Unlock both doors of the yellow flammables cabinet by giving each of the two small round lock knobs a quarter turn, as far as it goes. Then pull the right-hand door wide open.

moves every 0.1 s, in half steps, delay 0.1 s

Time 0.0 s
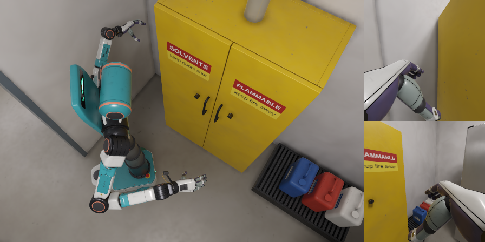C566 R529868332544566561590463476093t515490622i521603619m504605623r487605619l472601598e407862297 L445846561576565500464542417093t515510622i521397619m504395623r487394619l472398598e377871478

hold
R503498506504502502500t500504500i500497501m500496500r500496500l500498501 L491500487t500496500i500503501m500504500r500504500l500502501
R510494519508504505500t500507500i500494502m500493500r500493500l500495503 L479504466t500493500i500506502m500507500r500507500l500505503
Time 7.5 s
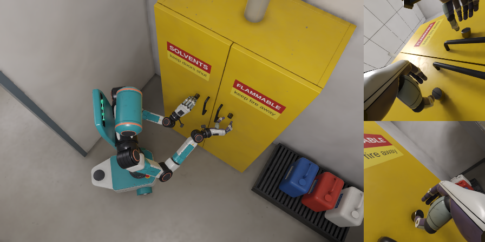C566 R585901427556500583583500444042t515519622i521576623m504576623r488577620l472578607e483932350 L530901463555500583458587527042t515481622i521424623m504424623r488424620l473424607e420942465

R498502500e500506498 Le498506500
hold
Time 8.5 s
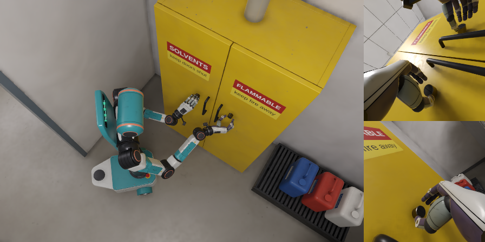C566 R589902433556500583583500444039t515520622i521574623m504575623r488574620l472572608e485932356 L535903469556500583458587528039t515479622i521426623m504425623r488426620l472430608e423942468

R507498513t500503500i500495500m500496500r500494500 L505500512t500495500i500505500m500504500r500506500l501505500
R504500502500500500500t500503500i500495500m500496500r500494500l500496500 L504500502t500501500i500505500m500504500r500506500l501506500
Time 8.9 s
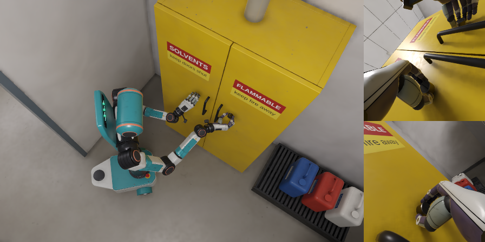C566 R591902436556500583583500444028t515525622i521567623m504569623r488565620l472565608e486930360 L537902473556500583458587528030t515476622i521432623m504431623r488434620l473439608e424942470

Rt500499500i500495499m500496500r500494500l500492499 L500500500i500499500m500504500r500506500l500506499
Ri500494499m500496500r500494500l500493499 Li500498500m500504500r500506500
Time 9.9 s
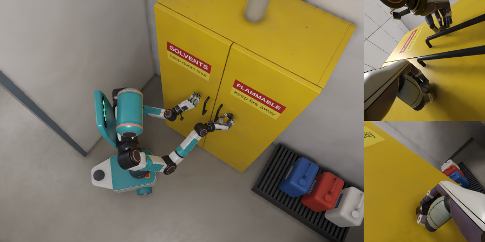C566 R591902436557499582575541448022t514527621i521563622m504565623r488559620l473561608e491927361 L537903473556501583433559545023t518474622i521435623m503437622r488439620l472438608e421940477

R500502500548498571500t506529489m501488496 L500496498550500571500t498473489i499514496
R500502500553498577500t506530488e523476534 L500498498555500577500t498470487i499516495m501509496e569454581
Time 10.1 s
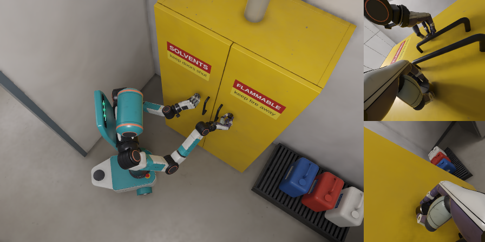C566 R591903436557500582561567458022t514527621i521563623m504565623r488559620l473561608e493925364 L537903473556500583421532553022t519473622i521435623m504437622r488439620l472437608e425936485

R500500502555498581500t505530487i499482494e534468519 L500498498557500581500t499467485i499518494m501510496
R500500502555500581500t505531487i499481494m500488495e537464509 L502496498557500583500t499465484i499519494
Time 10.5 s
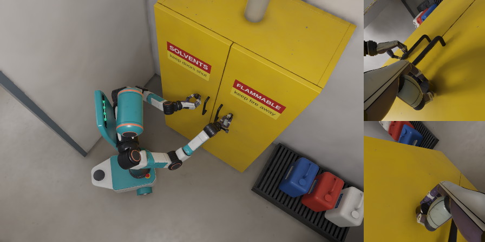C566 R592903436557501582516598489022t515528622i520563623m504565623r488559620l473561608e499920367 L537903473556500583421468553022t519473621i521435622m504437622r488439620l472437608e440929494

R500498502537498554500t502519494i499488497m501493498e517478510 L502496498537500556500t498482494i500510498m500505498
R500498502530500541500t499500500i499500500m501500500e516482495 L502496498530498543500t500501500i500501500m500501500
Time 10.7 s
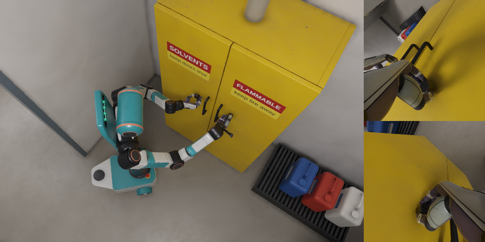C566 R591904436556500583485598509021t515528621i522563623m504565623r488559620l473561608e502915367 L537903473557500582437436544022t520472621i520435623m505437622r488439620l472437608e452923495

R498496504520500528500t501499500i499501500m499500500r500501500l500501500e513488485 L502496496520498528500i500501500m500500499r500499500l500499500
R498496504t503499500i499501500 L502498498509500513500t498501500i500500499m500499500
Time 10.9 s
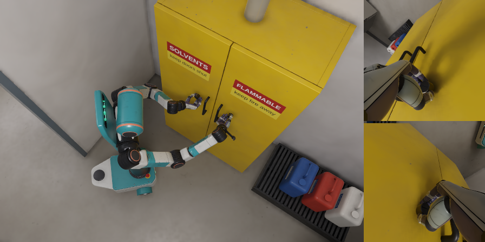C566 R592904436556501583474595517023t512527622i521563623m504567624r488559620l473561608e503915367 L537903473557500582445426538023t521473621i521433623m504436623r488439620l472437608e455922495

R498496502504500502500t502499500i499501500m499499499r500502500l500502500 Lt497500500r500498500l500498500
Rt501499500m500500499r500502500l500502500 Lt498500499i500500499m500498500r500498500l500498500
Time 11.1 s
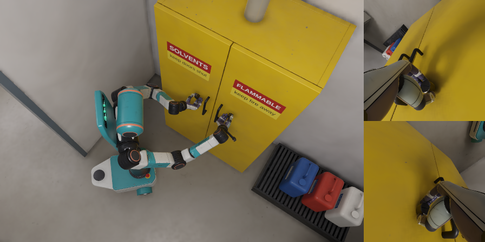C566 R591904436556501583468593520026t514526622i521566623m503568624r488560620l473562608e504914365 L538903473557500582450421535026t521476622i521432623m504436622r488438620l472436608e458921494

R500496502500500498500t501495500i499504500m500503499r500506500l500507500 L500498500498498500500t498504499i500496500m500495500r500494500l500494500
Rt501494500i499508499m501507499r500511500l501507500 Lt496507500i500490501m500490501r500491500l500489500
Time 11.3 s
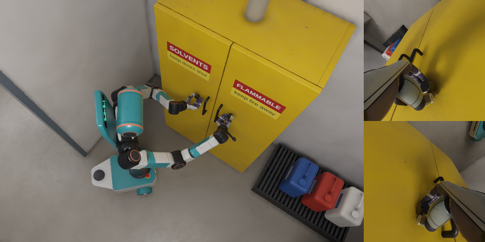C566 R591903436556500583468592521028t514525622i521567623m503569623r488561620l473563608e504914366 L538903473557500582449421535028t520476622i521432622m504435622r488437620l472435608e458921494

R498498500t500494500i499511499m501509499l501509500 Lt495506501i500489501m500490501r500490500l500489500
Ri499509499m501506500r500510499l500511499 Lt497503501i500494500r500491500l500491499
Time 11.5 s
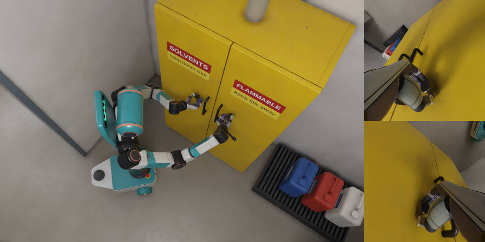C566 R591903436556500583469593521034t515522622i521571623m504572623r488566620l473567608e504914366 L538903473557500582449421535034t519479621i521428623m504431623r488432620l472430608e458921494

Ri500503500m500502500r500507499 L498500498t498500500i500500499m500497500
R497500494m500499500 L496500496i500502500
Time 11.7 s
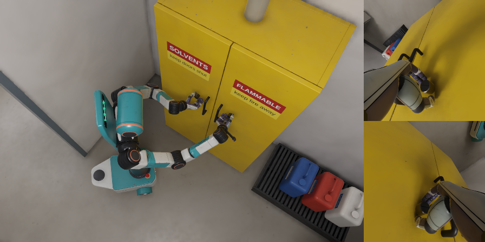C566 R591903436556500583469593521044t515519622i520578622m504577623r488573620l473575608e504914366 L538903473556500583449421535044t516482622i521422623m504424623r487425620l472423607e458921494

R491500487i501498500r500502500l499502500 L493500489
R484500478496498496500 L484500480
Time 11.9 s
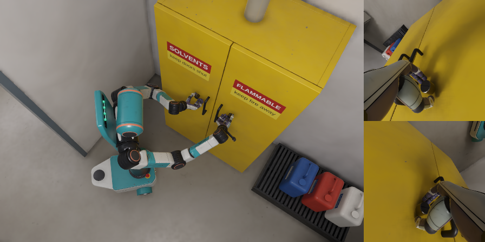C566 R591903435556500583469593521043t515519622i520577623m504577623r487576619l473578607e504915365 L537903472556500583449421535043t515482622i521423623m504424623r487424620l472422607e458922493

R478498472491494487500i501499500 L475498470
R475496468484488476500 L462498458
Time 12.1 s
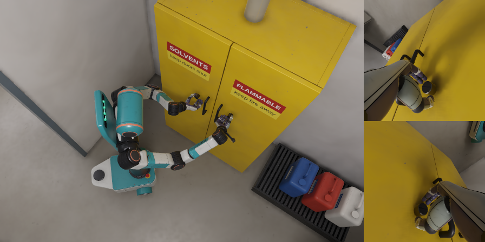C566 R589903434556500583470593520043t515519622i521577622m504576623r487577619l472578607e503916364 L536903470556500583449421535043t515481622i521424623m504424623r487423620l472421607e458922492

R473496467475482468500t500501500m500499500r500499500l500499500 L448498453
R472496471470478459500t500505500i500496500m500496500r500495500l500495501 L447500461
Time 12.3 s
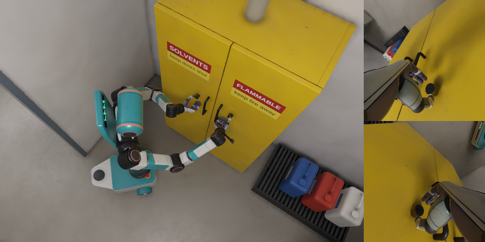C566 R587903430552501585477596513043t515519622i521576622m504576623r487577619l472578607e502918360 L532903466557500582449421535043t515481622i521424623m504424623r487423620l472421607e459923490

R472496477466476455500m500496500 L456500476e487524471
R473494486466476455500m500496500 L473500488e484522474
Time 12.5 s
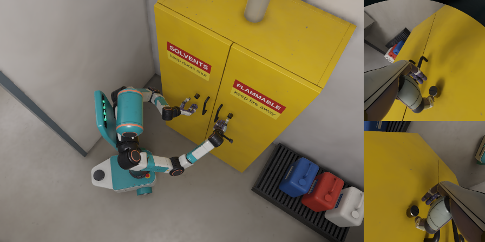C566 R583903426544504590496600497038t515521622i521574623m504574623r487574619l472575608e501919352 L525903461557500582449421535043t515481622i521424623m504424623r487423620l472421607e458927486

R477494492466476453500t501500500i500502500m500501500 Le493510487
R478494498466474453500t501507499i500498500m500499500
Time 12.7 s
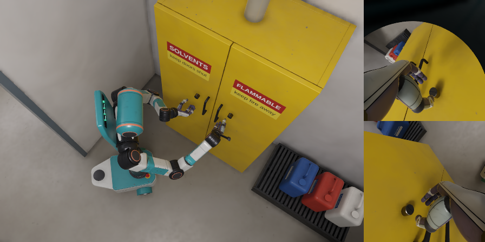C566 R580902425538508592510599488035t515523622i521573622m504572623r488572619l472573608e501919350 L523903460557500582449421535043t515481622i521424623m504424623r487423620l472421607e457928485

R480496504464474455500t500499500i500501500l500501500
R479494508464476453500t500499500m500501500l501500500
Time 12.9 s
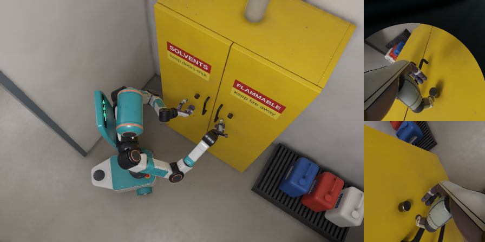C566 R577902425530515594534591475032t515525621i521573623m504573623r488572619l472573608e501918344 L523903460556500583449421535043t515481622i521424623m504424623r487423620l472421607e457928484

R481494512466476453500t500508498i500497500m500497500
R484494517466476453500t500500501i500501500m500499500l500501500e508486473
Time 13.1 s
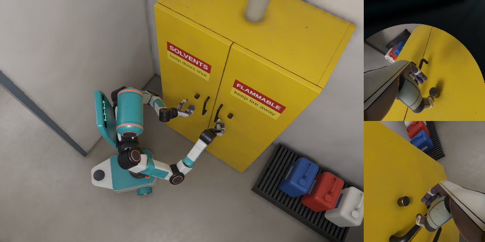C566 R575902426526521594547582468034t515524621i521573623m504572623r488572619l472574608e501918343 L523903460556500583449421535043t515481622i521424623m504424623r487423620l472421607e457928484

R486494521466476455500i500498500l499500500
R486496527466474455500t500495501
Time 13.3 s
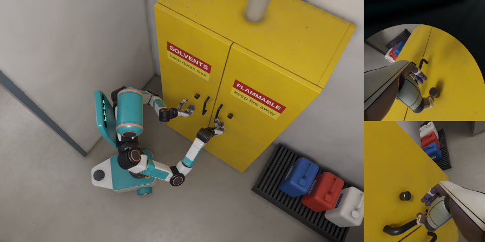C566 R573902428522529593564568464028t515529621i521571623m504571623r487572619l473573608e502916340 L523903460556500583449421535043t515481622i521424623m504424623r487423620l472421607e457928484

R489496531466474453500
R493494535466476453500t500499500l501500500
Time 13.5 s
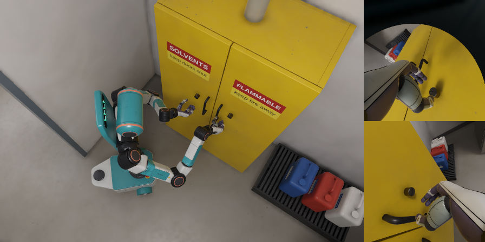C566 R571902431518540590581545464032t515524622i521571623m504571623r487572619l472573608e504914338 L523903460556500583449421535043t515481622i521424623m504424623r487423620l472421607e457928484

R494496540466476455500t500502500i500502500m500499500r500499500l501498500
R498496540470478459500t500505500i500498500m500496500r500496500l501495500
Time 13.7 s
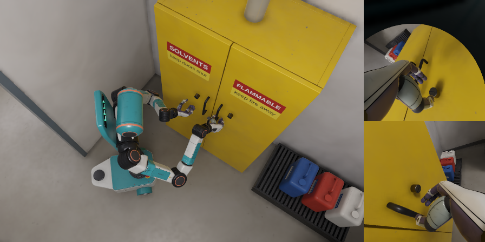C566 R571902435518548586591525467032t515524622i521571623m504571623r487572619l472573608e506912339 L523903460556500583449421535043t515481622i521424623m504424623r487423620l472421607e457928484

R502498540475482466500t500505500r500496500l500496500e517480510
R504498541486490479500t500505500i500498500m500496500r500496500l500496500
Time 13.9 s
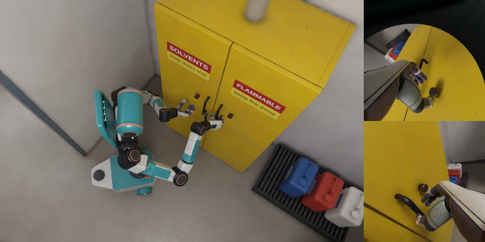C566 R571902439519555581596508472028t515527622i521571623m504569623r488569619l473570608e508910340 L523903460556500583449421535043t515481622i521424623m504424623r487423620l472421607e457928484

R507498539495496491500t500504500i500498500m500496500r500496500l500496500
R503498530t500504500m500496500r500496500l500495500
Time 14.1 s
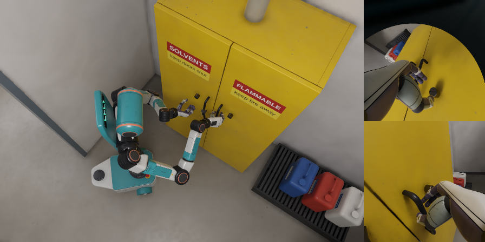C566 R572902444520557579597500475024t515530622i521569623m504566623r488567619l473568608e509909344 L523903460556500583449421535043t515481622i521424623m504424623r487423620l472421607e457928484

R504498518t500504500m500496500r500496500l500495500
R501498510t500504500i500498500m500496500r500496500l500495500
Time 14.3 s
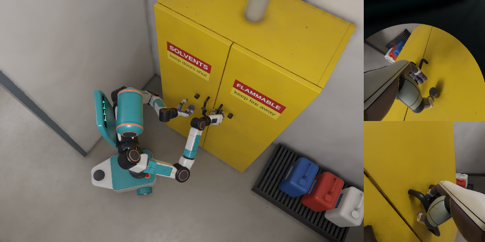C566 R572902446520557579597500476020t515531622i521568623m504564623r488565619l473566608e509909345 L523903460556500583449421535043t515481622i521424623m504424623r487423620l472421607e457928484

Rt500504500m500496500r500496500l500495500
Rt500504500i500498500m500496500r500496500l500494500
